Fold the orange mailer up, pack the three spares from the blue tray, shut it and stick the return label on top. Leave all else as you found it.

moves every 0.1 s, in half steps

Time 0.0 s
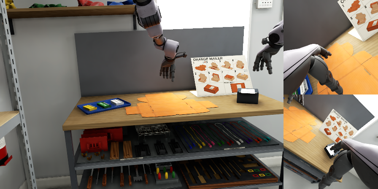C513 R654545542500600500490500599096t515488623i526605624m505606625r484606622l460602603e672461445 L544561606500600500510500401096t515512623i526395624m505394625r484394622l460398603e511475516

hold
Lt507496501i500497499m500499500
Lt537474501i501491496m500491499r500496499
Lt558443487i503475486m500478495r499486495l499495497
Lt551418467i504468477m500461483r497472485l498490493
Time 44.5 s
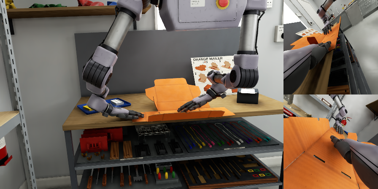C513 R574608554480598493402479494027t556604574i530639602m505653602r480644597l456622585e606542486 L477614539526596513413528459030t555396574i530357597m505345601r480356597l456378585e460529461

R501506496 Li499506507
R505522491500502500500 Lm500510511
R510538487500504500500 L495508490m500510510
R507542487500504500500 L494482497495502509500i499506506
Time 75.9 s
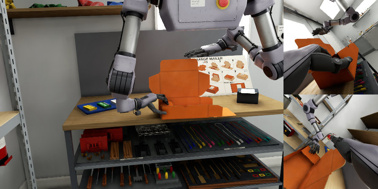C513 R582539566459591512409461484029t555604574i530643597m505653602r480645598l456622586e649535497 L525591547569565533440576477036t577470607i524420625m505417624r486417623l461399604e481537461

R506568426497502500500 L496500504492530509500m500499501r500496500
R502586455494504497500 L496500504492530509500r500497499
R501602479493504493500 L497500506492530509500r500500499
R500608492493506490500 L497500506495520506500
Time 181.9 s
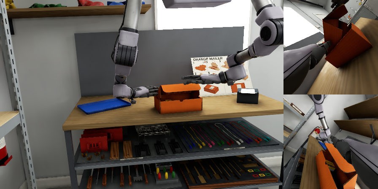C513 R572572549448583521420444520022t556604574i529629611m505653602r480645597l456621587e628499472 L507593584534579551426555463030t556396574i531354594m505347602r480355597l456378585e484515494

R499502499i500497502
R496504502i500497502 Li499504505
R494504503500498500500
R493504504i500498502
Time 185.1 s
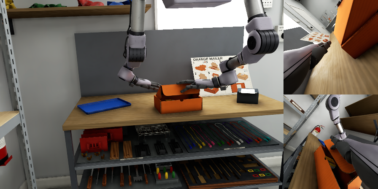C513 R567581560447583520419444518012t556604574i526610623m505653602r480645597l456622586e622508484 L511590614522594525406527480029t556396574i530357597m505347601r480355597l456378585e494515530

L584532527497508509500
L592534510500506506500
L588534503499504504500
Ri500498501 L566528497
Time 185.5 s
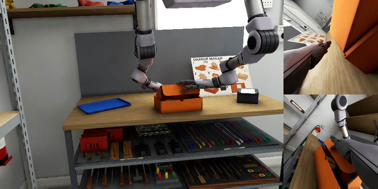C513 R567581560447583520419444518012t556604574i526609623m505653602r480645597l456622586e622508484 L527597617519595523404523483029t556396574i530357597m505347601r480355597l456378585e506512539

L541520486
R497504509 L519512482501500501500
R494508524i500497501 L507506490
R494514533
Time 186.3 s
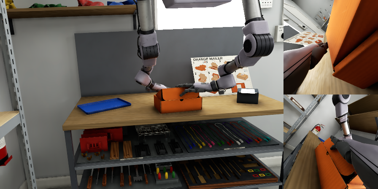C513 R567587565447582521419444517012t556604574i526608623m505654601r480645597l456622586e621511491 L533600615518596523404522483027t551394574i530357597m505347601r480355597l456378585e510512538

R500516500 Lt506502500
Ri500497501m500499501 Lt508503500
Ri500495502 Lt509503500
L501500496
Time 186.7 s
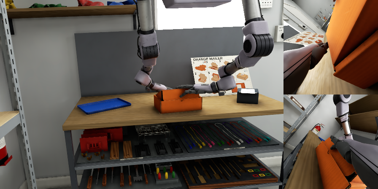C513 R567588564447582521419444517012t556604574i526609623m505654601r480645597l456622586e621511491 L533600615518596523404522483027t551395575i530357597m505347601r480355597l456378585e510512538

R503504497 Lt509503500
R511508486i500498501
R514518480 Lt509503499
R509532481 Lt508503499
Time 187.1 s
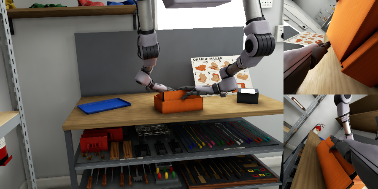C513 R568591562447583520419444518011t556604574i526606624m505654601r480645597l456622586e622511491 L533600614519596523404523483029t558397574i530357597m505347601r480355597l456378585e510512538

R511538491497498494500
R520532499497496489500
R528524505495496482500i500499500 Lt503502500
R530522506494496478500i500494502
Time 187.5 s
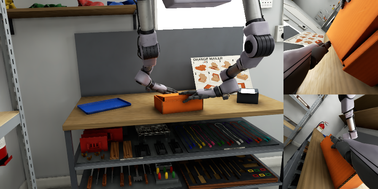C513 R573596562454587517414451516017t556604574i527617619m505656599r480645597l456622586e623512493 L533600614518596523404523483030t558397574i530357597m505347601r480355597l456378585e510512538

R526522505494498478500m499498502
R518524504494500478500i499481508m499500500 Lt499500500
R513524504494502480500i498486507m500496505 Lt497499500
Rm500496506 Lt501500500
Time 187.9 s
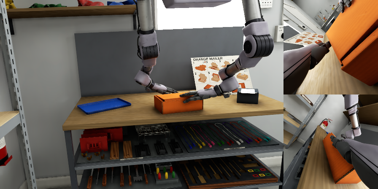C513 R575598562460590514411458516023t556604574i528627613m505658596r480647595l456622586e622512494 L533600614518596523404523483030t556397574i530357597m505347601r480355597l456378585e510512538

Lt501500500
Ri499489507
hold
hold
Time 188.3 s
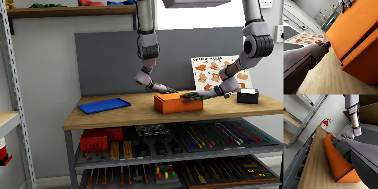C513 R576598562460591514411458515024t556604574i528629612m505658597r480647595l456622586e622512494 L533600614518596523404522483030t557397574i530357597m505347601r480355597l456378585e510512538

hold
R503518503 Lt500499500
R503520503i499492505
R503520503i499492506 Lt499499500
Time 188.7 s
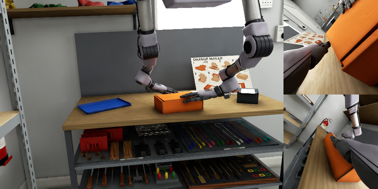C513 R576599562460590514411458515025t556604574i529630610m505657597r480647595l456622586e622512494 L533600614519596523404523483029t556396574i530357597m505347601r480355597l456378585e510512538

hold
R501516501
Lt501500500
Ri499494505
hold
Lt500500501
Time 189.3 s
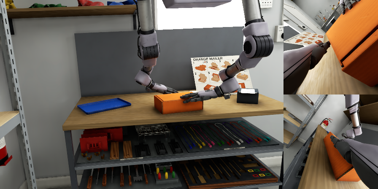C513 R576599562460591514410458515026t556604574i529633608m505657597r480647595l456622586e622512495 L533600614519596523404523483029t556396574i530357597m505347601r480355597l456378585e510512538

R499516501m500496504 Lt499500501
R499518501i499492506
Ri499494505m500498503r500499502 Lt501500500
Ri499492506l500500499 Lt500500499
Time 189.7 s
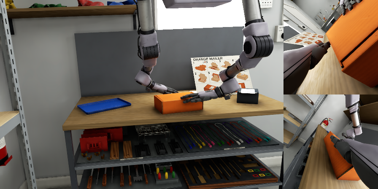C513 R576600562460591514410458516027t556604574i529636606m505657597r480647594l456622585e622513495 L533600614519596523404523484029t556396575i530357597m505347601r480355597l456378585e510512538

R496514502i499491508m500498503
Ri499489509m500498502r500498502 Lt497499500
Ri499488510l500501499 Lt495498500
Ri500491507 Lt502501500
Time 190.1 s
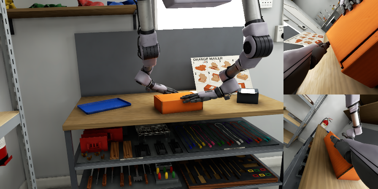C513 R576600562460591515410458516027t556604574i529636606m505656598r480647595l456622586e622513495 L533600614519596523404523483028t553395574i530357597m505347601r480355597l456378585e510512538

R497514500497502489500i500491507 Lt501500500
R499516499i500491507m500499501l500499500 Lt503501500
R500520500i500497503m500498503r500498503
hold
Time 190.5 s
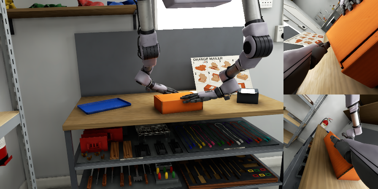C513 R576601563460590515411458516027t556604574i529636605m505657598r480647594l456622585e622513496 L533600614519596523404523484028t555396574i530357597m505347601r480355597l456378585e510512538

Ri500498502 Lt501500500
hold
Rm500497504l500499502 Lt501501500
Ri500495505 Lt500501500
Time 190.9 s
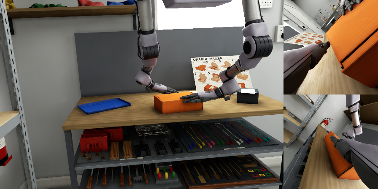C513 R576601563461591515410458516029t556604574i530638603m505658596r479648593l455623583e622513496 L533600614519596523404523483029t555396574i530357597m505347601r480355597l456378585e510512538

R496514499 Lt501501500
R497510497 L497496500t501500500
R503490494i500498502 L489472506t499499500
R511466491m500498503 L479448513t501500500
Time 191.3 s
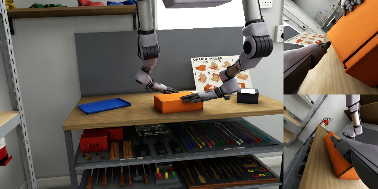C513 R577600562462591515410459516027t556604574i529636606m505657598r480647595l456623585e622512494 L532598615519596523404523483029t556396574i530357597m505347601r480355597l456378585e510513537

R515448490 L468444505498496496500
R519440488 L460456490496490493500
R532440486500502503500 L448466473495484490500
R549444486502504507500 L442474462494480489500
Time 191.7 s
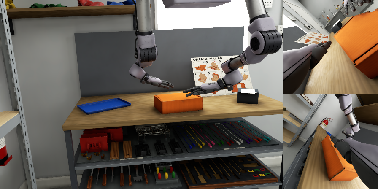C513 R581588560464592514409462517026t556604574i529635606m505656599r480645598l456622585e628508485 L524587613521595522406526477029t557396574i530357597m505347601r480355597l456378585e506516528

R559448487503504508500 L444478458494480489500
R553450490502506510500 L442476459494480489500
R530462509502514518500 L442476459494480489500
R502474530501522525500 L442476459494480489500t499500500
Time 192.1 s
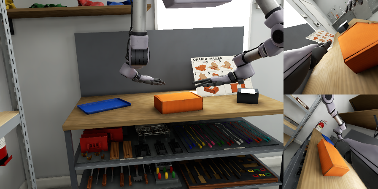C513 R591578559457589518414454522027t556604574i529635606m505656599r480645598l456622585e645500483 L512582604526594521413532462029t557396574i530357597m505347601r480355597l456378585e496517514

R486482541502526530500 L442476459494480489500
R483484542502528530500 L444474458494480489500
R486484541501528528500 L456472456497488489500
R486482541501528528500 L468468453498496490500
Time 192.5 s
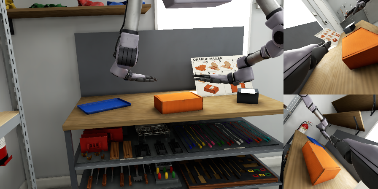C513 R588574568444578528432437537027t556604574i529635606m505656599r480645598l456622585e647502486 L501576595530593521422537450029t556396574i530357597m505347601r480355597l456378585e483515501

R483482542504528528500 L479464453501502493500
R483484539504526528500 L486462451503506494500
R484484540501526528500 L490462449503508494500
R484482540501528528500 L489460451503508494500
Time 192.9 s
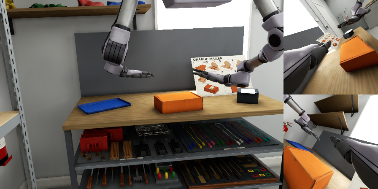C513 R584569577436564541455425548027t556604574i529635606m505656599r480645598l456622585e644505489 L498567585535591522422541453029t556396574i530357597m505347601r480355597l456378585e473510489

R483482539501528528500 L490460449503510494500
R481484540502528530500 L490460449503510494500
R481484540504526528500 L490460449503508494500
R483484536504524525500 L490464455503508494500
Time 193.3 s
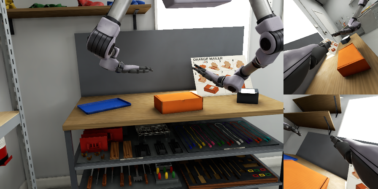C513 R580565586433550555483417553027t556604574i529635606m505656599r480645598l456622585e637508492 L496559574540589521421545459029t556396574i530357597m505347601r480355597l456378585e460501480

R489490523500516517500 L495478470501506496500
hold
L503500500
hold
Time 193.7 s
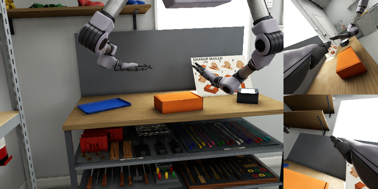C513 R579563590434545560493416554027t556604574i529635606m505656599r480645598l456622585e634510493 L495556570542588521421547461029t556396574i530357597m505347601r480355597l456378585e455496478

hold
hold
R500500500
hold
R497498500
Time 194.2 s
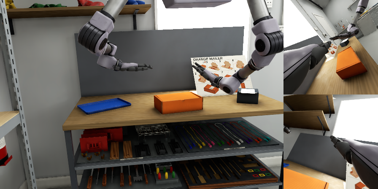C513 R579563589434545560493416554027t556604574i529635606m505656599r480645598l456622585e634510493 L495556570542588521421547461029t556396574i530357597m505347601r480355597l456378585e455496478

hold
R500500500
hold
Rt503498501i500499501m500499501
Rt518482511i499492506m500495505r501491508l500498502
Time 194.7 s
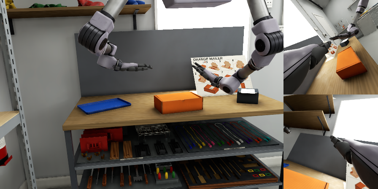C513 R579563590434545560493416554027t557603575i529635607m505655600r480645598l456622585e634510493 L495556570542588521421547461029t556396574i530357597m505347601r480355597l456378585e455496478

Rt521453530i498484512m500478518r505455523l504482514
Rt501425544i498480513m500466522r508411506l513439515
Rt458409541i498479512m500461518r507409467l516420484
Rt444427523m500475509r504441450l512438460
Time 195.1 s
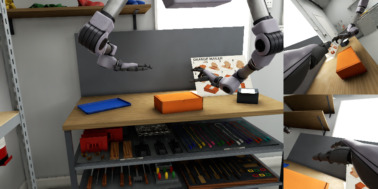C513 R579563590434545560493416554080t552519624i527611622m505616624r489547593l471548590e634510493 L495556570542588521421547461029t556396574i530357597m505347601r480355597l456378585e455497478

Ri499491504m500486503l505474460
Rt477483498m500493501
Rt489492497r500500494l500500495
Rm500498500r500501495 B500499497
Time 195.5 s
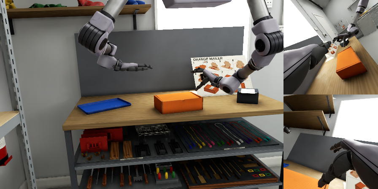C513 R579563590434545560493416554096t516489623i526605624m505606625r489540568l473537560e634510493 L495556570542588521421547461029t556396574i530357597m505347601r480355597l456378585e455497478

B499496487
B498492473
B498488458
B497485446
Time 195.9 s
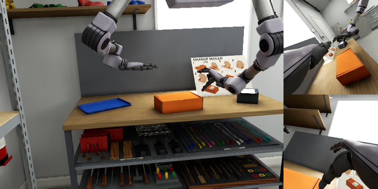C513 R590563587440545566498416555096t515488623i526605624m505606625r489540566l473538560e636510488 L505556576544588517417547469029t556396574i530357597m505347601r480355597l456378585e456497485

B497482437
B496480431
B496479426
B495479424
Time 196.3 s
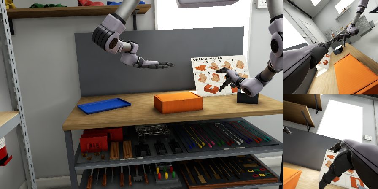C513 R612563580452545576507416554096t515488623i526605624m505606625r489540566l473538560e639510472 L526556584546588509413547484029t556396574i530357597m505347601r480355597l456378585e462497506

B495479426
B496480432
B497483441
B497486452
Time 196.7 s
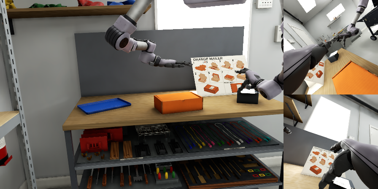C513 R637563565470545584519416551096t515488623i526605624m505606625r489540566l473538560e639510456 L554556588547588498412547504029t556396574i530357597m505347601r480355597l456378585e473497525

B498490463
B499494476
B500497490
hold
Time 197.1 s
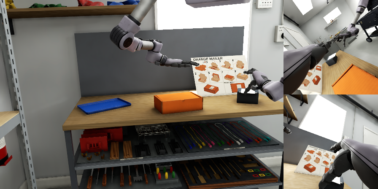C513 R642563561476545586522416550096t515488623i526605624m505606625r489540566l473538560e638510449 L561556588546588495412547509029t556396574i530357597m505347601r480355597l456378585e478497531

hold
hold
hold
hold
R515534522t500505502i500498501m500498500
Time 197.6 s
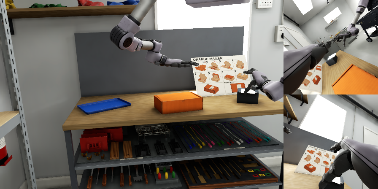C513 R642563561476545586522416550096t515488623i526605624m505606625r489540566l473538560e638510450 L561556588546588495412547509029t556396574i530357597m505347601r480355597l456378585e478496531

R530570544t500509502i500495501m500495500
R537584560t500511501i499492501m500492500
R534578551t500511500i499491500m500490500
R521548531t500510500i499490500m500489500
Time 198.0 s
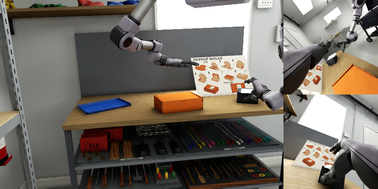C513 R649579571475544586522416549083t515500625i525597626m505598625r489540566l473538560e645516472 L561556588546588495412547509029t556396574i530357597m505347601r480355597l456378585e478496531

R506518508t500510500i499490500m500489500
Rt500510500i499490500m500489500
R500502497t500511500i499489500m500489500
Rt500511500i499489500m500489500
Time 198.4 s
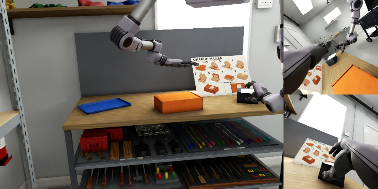C513 R650581572475545586522416550057t515512625i524584626m505585625r489540566l473538560e646517475 L561556588546588495412547509029t556396574i530357597m505347601r480355597l456378585e478496531

Rt500509500i499489500m500489500
Rt500509500i499489500m500489500
Rt500502500i499494500m500495500
Rt500503500i500495500m500495500
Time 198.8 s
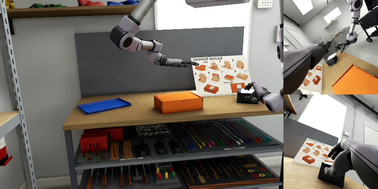C513 R650581572476545586522416550034t515522625i523571626m505572625r489540566l473538560e646517475 L561556588546588495412547509029t556396574i530357597m505347601r480355597l456378585e478497531

Rm500499500
Rt500507499i500496499m500496499r500500499l500500499
Rt500502500i500498500m500498500r500500501
Rt500503499i500498499r500500501
Rt501508498i500496499m500496499r500500499l500500499
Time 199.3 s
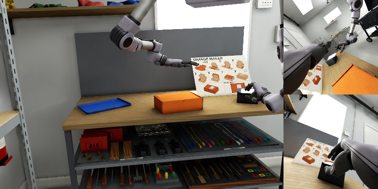C513 R650581572476545586522416550026t515527624i522566625m505568625r489540566l473538559e646517475 L561556588546588495412547509029t556396574i530357597m505347601r480355597l456378585e478497531

Rt500501500i500501500m500499500r500499500l500500501
Rt500498501i500502501r500499500l500500501
Rr500500501
R506504514
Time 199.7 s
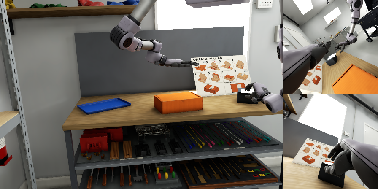C513 R650581572476545586522416550026t515527625i522568626m505567625r489540566l473538560e646517475 L561556588546588495412547509029t556396574i530357597m505347601r480355597l456378585e478497531

R516508529
R522508540
R522510540
R518508533
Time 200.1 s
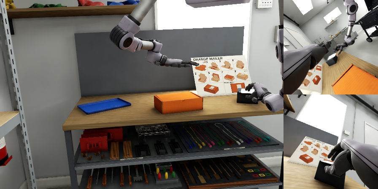C513 R654583580475544586522416550026t515526625i522568626m505567625r489540566l473538560e650517484 L561556588546588495412547509029t556396574i530357597m505347601r480355597l456378585e478496531

R514504529
R511502524
R509502522
R506500514
